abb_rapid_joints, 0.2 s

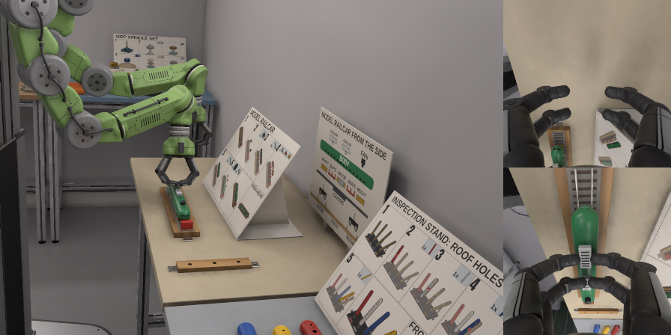R joints -37 12 6 88 105 148 136, 432 -6 63, 5 -26 -96, 96 26 -2, 12, tips 18 -16 130, 18 12 130, -18 9 128, -18 -9 128. L joints 14 -28 70 61 134 129 -45, 438 290 98, 1 0 -100, 96 27 1, 45, tips 18 31 131, 18 -31 130, -18 -31 131, -18 30 130. Torso joints 831. Base. Camera 589 -1543 681, 3 94 -33, 100 0 9
T_ROB_R: MoveAbsJ [-37.1,11.9,6.3,88.4,104.5,148.5,136.1], vmax, fine, tool0;
T_ROB_R: g_MoveTo 11.6;
T_ROB_R: Set_thumb [18.4,-15.7,130.3];
T_ROB_R: Set_index [18.4,12.0,130.2];
T_ROB_R: Set_middle [-18.4,8.5,128.1];
T_ROB_R: Set_ring [-18.4,-8.5,128.2];
T_ROB_L: MoveAbsJ [14.5,-27.8,69.5,61.3,134.0,128.5,-45.0], vmax, fine, tool0;
T_ROB_L: g_MoveTo 45.4;
T_ROB_L: Set_thumb [18.4,30.6,130.7];
T_ROB_L: Set_index [18.4,-30.8,130.4];
T_ROB_L: Set_middle [-18.4,-30.9,130.6];
T_ROB_L: Set_ring [-18.4,30.4,130.3];
Set_torso [830.6];
Set_base [0.0,0.0,0.0];

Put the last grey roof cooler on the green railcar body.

T_ROB_R: MoveAbsJ [-37.1,12.0,5.7,88.5,105.5,147.3,137.1], vmax, fine, tool0;
T_ROB_R: g_MoveTo 0.0;
T_ROB_R: Set_thumb [18.4,-11.8,128.6];
T_ROB_R: Set_index [18.4,6.0,127.4];
T_ROB_R: Set_middle [-18.4,8.3,127.9];
T_ROB_R: Set_ring [-18.4,-8.3,128.1];
T_ROB_L: MoveAbsJ [14.4,-27.7,69.5,61.2,134.0,128.5,-45.0], vmax, fine, tool0;
T_ROB_L: g_MoveTo 45.7;
T_ROB_L: Set_thumb [18.6,30.7,130.9];
T_ROB_L: Set_index [18.4,-30.4,130.3];
T_ROB_L: Set_middle [-18.4,-30.4,130.5];
T_ROB_L: Set_ring [-18.4,30.7,130.4];
Set_base [0.1,-0.1,0.0];
